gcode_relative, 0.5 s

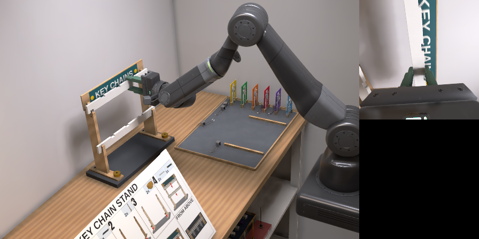R 814 41 284, 100 -9 -1, 1 0 100, 29. Base. Camera -242 1352 1107, 47 -72 -51, -86 -51 -8

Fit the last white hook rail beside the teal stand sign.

G91 G1 X0.3 Y-1.0 Z-17.9 A0.0 B0.5 C0.2 S18.8
